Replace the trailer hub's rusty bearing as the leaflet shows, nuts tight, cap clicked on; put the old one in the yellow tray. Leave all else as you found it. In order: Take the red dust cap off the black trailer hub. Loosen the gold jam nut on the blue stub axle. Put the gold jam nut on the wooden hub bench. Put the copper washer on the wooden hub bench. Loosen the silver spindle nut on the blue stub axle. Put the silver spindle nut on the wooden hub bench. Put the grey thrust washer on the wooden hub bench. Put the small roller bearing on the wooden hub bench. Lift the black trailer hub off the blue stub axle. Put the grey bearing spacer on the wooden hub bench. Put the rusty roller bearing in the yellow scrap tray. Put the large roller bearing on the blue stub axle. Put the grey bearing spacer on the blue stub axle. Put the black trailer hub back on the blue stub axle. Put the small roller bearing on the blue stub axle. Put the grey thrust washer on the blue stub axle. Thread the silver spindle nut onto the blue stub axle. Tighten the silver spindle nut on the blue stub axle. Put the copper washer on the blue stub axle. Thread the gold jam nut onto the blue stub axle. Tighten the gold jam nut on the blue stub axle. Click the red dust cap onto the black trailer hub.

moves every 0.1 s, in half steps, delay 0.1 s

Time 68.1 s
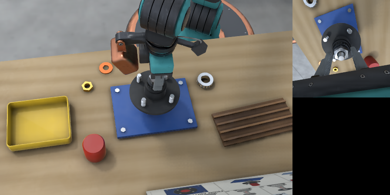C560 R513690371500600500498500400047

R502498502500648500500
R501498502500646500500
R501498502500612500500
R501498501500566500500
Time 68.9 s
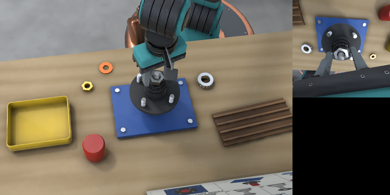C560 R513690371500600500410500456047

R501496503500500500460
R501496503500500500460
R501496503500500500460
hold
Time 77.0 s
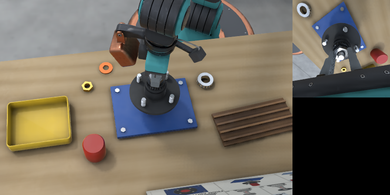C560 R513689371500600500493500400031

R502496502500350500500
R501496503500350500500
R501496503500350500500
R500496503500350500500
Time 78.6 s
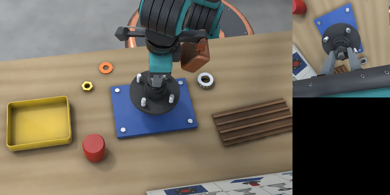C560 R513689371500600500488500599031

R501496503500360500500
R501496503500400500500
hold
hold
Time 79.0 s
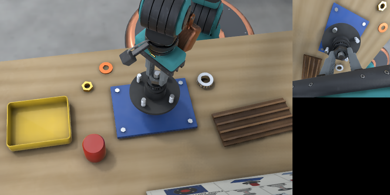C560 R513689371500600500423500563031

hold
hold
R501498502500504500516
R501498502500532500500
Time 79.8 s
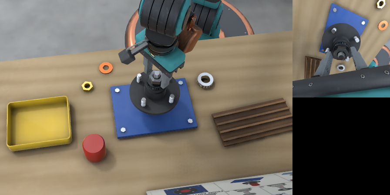C560 R513689371500600500436500577047

R501498503500646500500
R501498503498648499500
R502498502498648500500
R502498502498648500500
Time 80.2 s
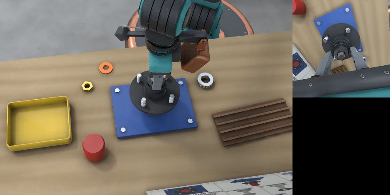C560 R513689371500600501509500600047

R501498504500646500500
R501498502500646500500
R500498503500646500500
R502496501500648500500
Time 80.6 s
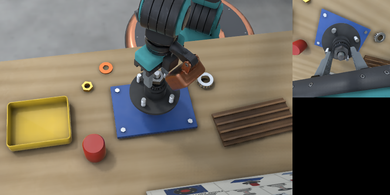C560 R513689372500600500579500562047

R501496503500648500500
R501496502500648500500
R502498502500648500500
R502498502500648502500
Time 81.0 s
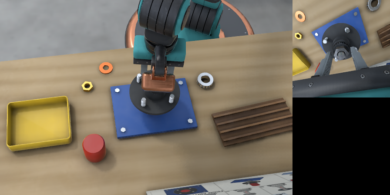C560 R513689372501600500599499485047

R503498501501648502500
R501498502501646502500
R501498501500646500500
R501498503500646500500
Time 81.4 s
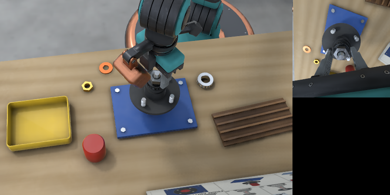C560 R513689371500600500556500417047

R501498503499648502500
R502496502500648502500
R502496502500648500500
R502496502500648500500
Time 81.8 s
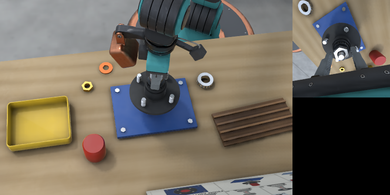C560 R513689372500600500478500402047

R501498502500644500500
R501498502500610500500
R501498501500566500500
hold
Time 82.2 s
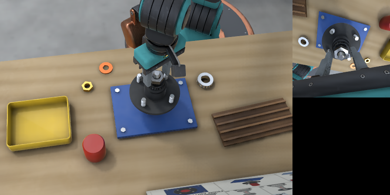C560 R513689372500600500416500446047

R501498503
hold
hold
R501498503500500500460
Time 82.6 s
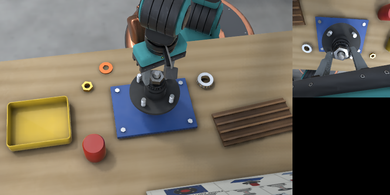C560 R513689372500600500410500456047

R502498501500500500460
R502498501500500500460
R502498501500500500490
R502498501500482500490
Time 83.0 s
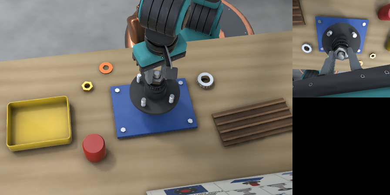C560 R513689372500600500410500456031

R502496501500440500490
R502496501500396500500
R502496501500366500500
R502496501500354500500
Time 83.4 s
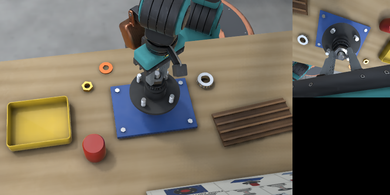C560 R513689372500600500430500429031

R501496502500350500500
R501496502500350500500
R502496501500350500500
R502496502500350500500
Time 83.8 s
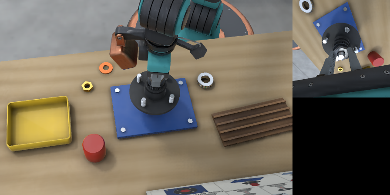C560 R513689371500600500504500400031

R502496502500350500500
R503496503500350500500
R502496504500350500500
R503496503500350500500
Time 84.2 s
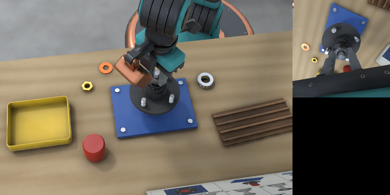C560 R513689371500600500576500436031

R502496503500350500500
R502496504500350500500
R501496504500350500500
R502496504500350500500
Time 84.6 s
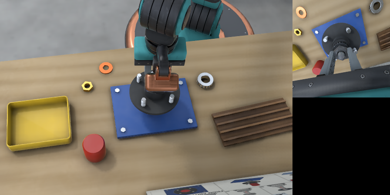C560 R513689371500600500599500513031

R501496502500350500500
R501496503500350500500
R500496503500350500500
R500496503500350500500
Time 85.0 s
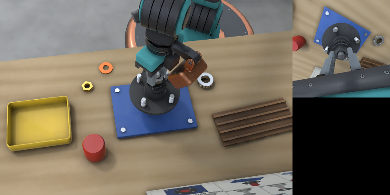C560 R513689371500600500557500582031

R501496502500350500500
R501496502500350500500
R500496502500350500500
R500496502500350500500
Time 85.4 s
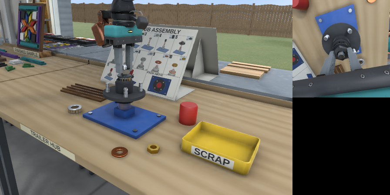C521 R484549411500600500446500416031

R497496499500360500500
R498496499500400500500
R498496498500444500500
hold
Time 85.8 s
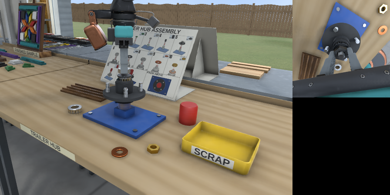C521 R484549411500600500513500401031

hold
hold
R498498500500506500516
R498498500500532500500
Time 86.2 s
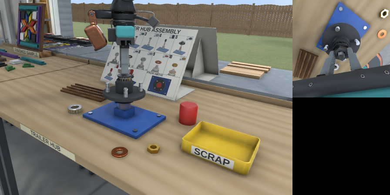C521 R484549411500600500518500402033

R498498500500566500500
R498498500500602500500
R498498500500626500500
R498498500500640500500
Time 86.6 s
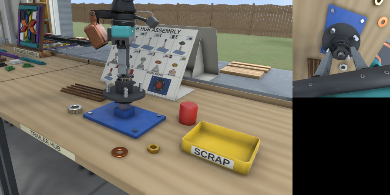C521 R484549411500600500481500402047

R498498499500646500500
R497496499500648500500
R497496500500648500500
R497496500500648500500
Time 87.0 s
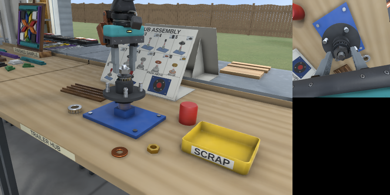C521 R484548411500600500416499445047

R498498499501648498500
R498498499501646498500
R498498500500646498500
R496498501500646500500
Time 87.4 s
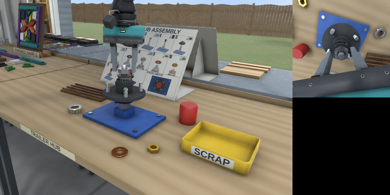C521 R484548411500600500403500523047

R497498499500648500500
R497498499500648500500
R499498499500648500500
R497498500500648500500
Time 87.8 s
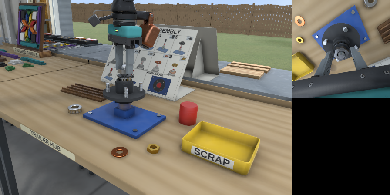C521 R484549411499600500450500587047

R498498499498648499500
R496496499498648500500
R498496500498646500500
R498496500500646500500
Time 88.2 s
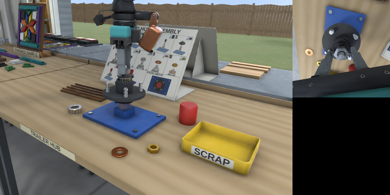C521 R484549411500600500530500596047

R497498499500646500500
R497498499500648500500
R497498500500648500500
R497498501500648500500
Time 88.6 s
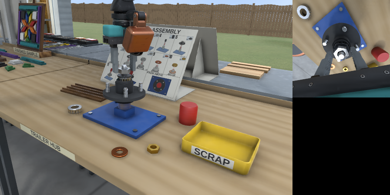C521 R484548411500600500590500544047

R498498499498644499500
R498498500498610500500
R498498498500566500500
hold
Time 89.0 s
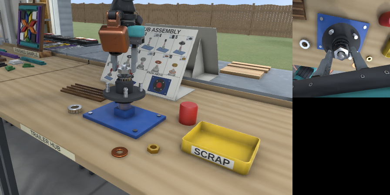C521 R484549411500600500596500473047

R497496499
R497496499500502500500
hold
hold
R498498501500500500460
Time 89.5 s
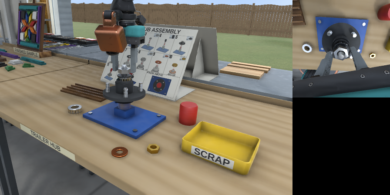C521 R484548411500600500594500466047

R498498501500500500460
R498498501500500500460
R497498499500500500490
R498498501500482500490
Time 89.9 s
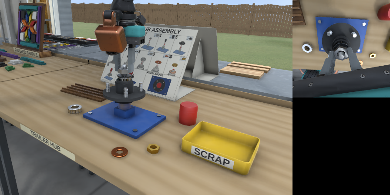C521 R484548411500600500594500466031

R498498501500442500490
R498498501500400500500
R498498500500370500500
R498498500500358500500
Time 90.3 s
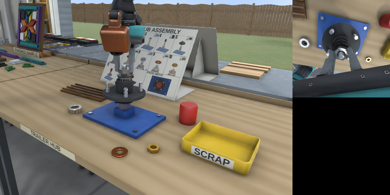C521 R484548411500600500599500490031

R498498500500354500500
R498498499500354500500
R497498501500354500500
R497498500500354500500
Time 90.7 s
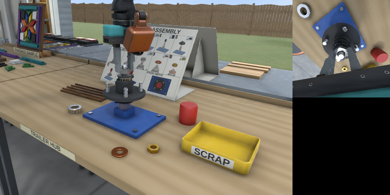C521 R484548411500600500577500563031

R497498500500354500500
R497498499500354500500
R496498499500354500500
R496498500500354500500
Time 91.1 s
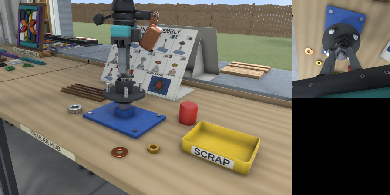C521 R484548411500600500508500600031

R496498499500354500500
R496498499500352500500
R496498500500352500500
R497498500500354500500
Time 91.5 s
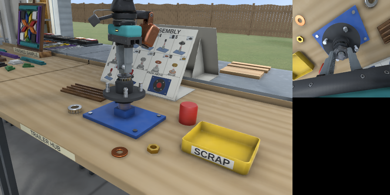C521 R484548411500600500433500574031

R497498500500354500500
R497498499500354500500
R498498499500354500500
R498498500500354500500
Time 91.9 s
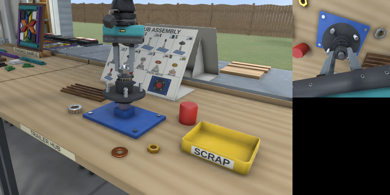C521 R484548411500600500400500502031

R498496500500370500500
R498492499500412500500
R498490499500454500500
hold
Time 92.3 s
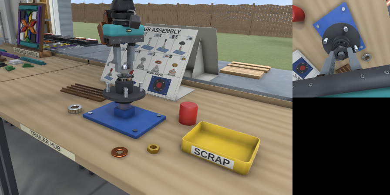C521 R484548411500600500423500436031

hold
hold
hold
R497480500
R496462499
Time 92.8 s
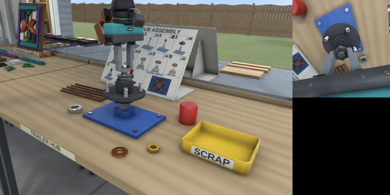C521 R484547411500600500428500430031

R490436496
R479420493
R450416482
R420424473
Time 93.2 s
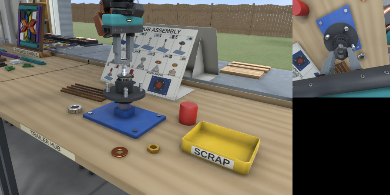C521 R483540410500600500428500430031

R390448461
R373478455
R368516453
R373546455
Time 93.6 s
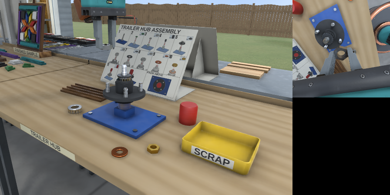C521 R469530405500600500428500430031

R386576459
R402598466
R419618472
R435628476
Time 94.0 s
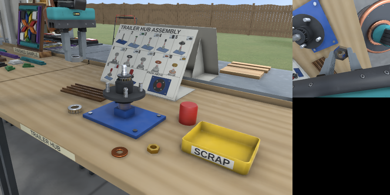C521 R450540399500600500428500430031

R452636481
R462640485
R474640489
R482634493
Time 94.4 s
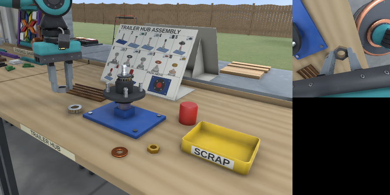C521 R441562396500600500428500430031

R489616495
R493594496
R497562497
R499536499
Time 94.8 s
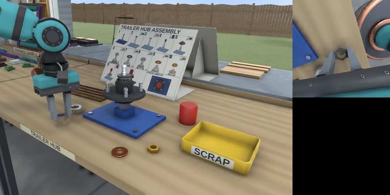C521 R439582395500600500428500430031

hold
hold
hold
hold
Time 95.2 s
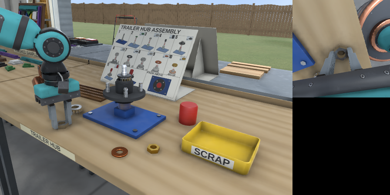C521 R439587395500600500428500430031

hold
R499500499
R500500497
hold
hold
hold
R499500499500500500526
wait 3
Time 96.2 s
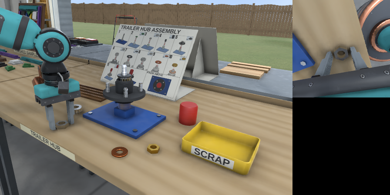C521 R439587395500600500428500430057

R499496499
R499480499
R500458500
R503422500
R509392503
